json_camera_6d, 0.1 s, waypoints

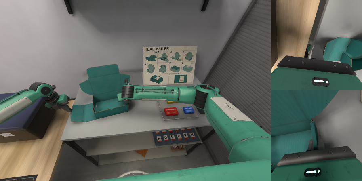R -76 57 780, -17 22 96, 96 -19 22, 9. L -435 127 705, 23 63 74, 94 -35 1, 0. Base. Head -6 46. Camera 625, 0 -70 -72
{"right": {"position": [-0.076, 0.057, 0.780], "rotation": [-0.231, -0.958, 0.173, 0.957, -0.192, 0.216], "gripper": 0.009}, "left": {"position": [-0.435, 0.127, 0.705], "rotation": [-0.261, -0.691, 0.674, 0.938, -0.347, 0.007], "gripper": 0.000}, "base": [0.000, 0.000, 0.000], "head": [-0.100, 0.799]}

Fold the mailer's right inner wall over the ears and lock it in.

{"right": {"position": [-0.076, 0.060, 0.787], "rotation": [-0.218, -0.965, 0.147, 0.958, -0.182, 0.223], "gripper": 0.008}, "left": {"position": [-0.435, 0.130, 0.709], "rotation": [-0.297, -0.680, 0.670, 0.925, -0.378, 0.026], "gripper": 0.000}, "base": [0.000, 0.000, 0.000], "head": [-0.098, 0.799]}
